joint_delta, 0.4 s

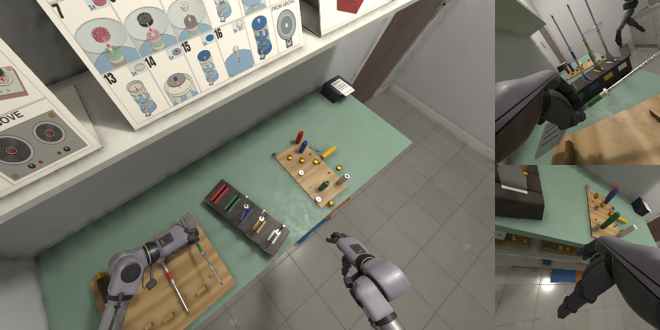R joints -50 28 132 10 -55 20, 194 -337 72, -21 0 -98, 98 4 -21, 96, tips 15 -12 123, 26 105 124, 5 106 125, -16 106 122, -40 102 103. L joints -27 24 125 70 -59 -52, 301 182 99, 9 -37 -92, -54 76 -36, 4, tips 15 -37 124, 21 -56 125, 5 -56 125, -12 -41 57, -27 -38 53. Torso joints 619. Base. Camera 221 -7 851, 43 -5 -90, -11 -99 0

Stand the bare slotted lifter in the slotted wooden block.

R500501500500500501500 L643482487594370796496t502479492i499511496m500509496r500500499l500499499 B500500500
